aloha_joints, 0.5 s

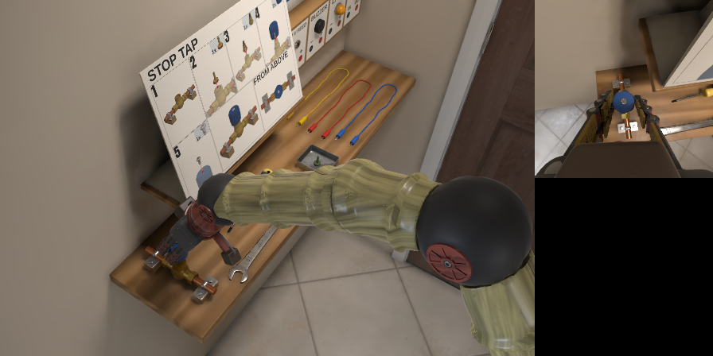R joints 18 -13 45 96 -1 23 1, 591 -179 121, 45 -15 -88, -31 -95 0, 41. Torso joints 122. Camera 206 371 1040, 23 -63 -74, -93 -37 3
[0.309, -0.229, 0.786, 1.682, -0.012, 0.400, 0.018, 0.31, 0.122]

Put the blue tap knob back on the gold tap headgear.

[0.307, -0.220, 0.800, 1.686, -0.016, 0.373, 0.023, 0.22, 0.122]
